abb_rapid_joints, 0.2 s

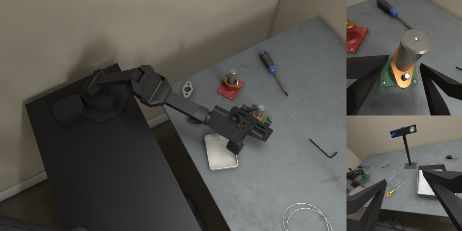R joints -66 -60 134 64 88 109, 262 -477 318, 88 22 -42, 24 -97 -1, 66. L joints 53 50 53 130 -72 92, 535 85 67, 68 31 -66, 42 -91 0, 58. Camera 140 -240 1086, 11 42 -90, 89 -44 -9
T_ROB_R: MoveAbsJ [-66.2,-60.3,134.2,63.6,88.4,109.0], vmax, fine, tool0;
T_ROB_R: g_MoveTo 66.0;
T_ROB_L: MoveAbsJ [53.2,49.7,53.1,129.8,-72.4,91.8], vmax, fine, tool0;
T_ROB_L: g_MoveTo 57.9;

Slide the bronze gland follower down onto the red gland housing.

T_ROB_L: MoveAbsJ [53.6,49.7,53.6,129.8,-72.0,92.0], vmax, fine, tool0;
T_ROB_L: g_MoveTo 57.5;
